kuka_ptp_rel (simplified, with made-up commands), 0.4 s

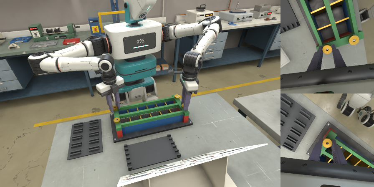R joints 96 65 -94 131 -87 89 -131, 341 -249 922, 0 0 -100, -29 96 0, 30. L joints 108 21 -113 88 108 -75 129, 492 90 924, 0 0 -100, -93 37 0, 30. Torso joints 345. Base. Camera 976 -356 1464, -75 31 -59, 41 91 -4

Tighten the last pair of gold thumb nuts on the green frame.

R: PTP_REL {A1 1.30, A2 -0.23, A3 -1.81, A4 -0.08, A5 0.05, A6 -0.68, A7 44.98}
R: GRIP(0.0)
L: PTP_REL {A1 -2.65, A2 0.83, A3 3.43, A4 -0.16, A5 -2.65, A6 -2.17, A7 -44.49}
L: GRIP(20.6)
SET_torso({t1 1.6})
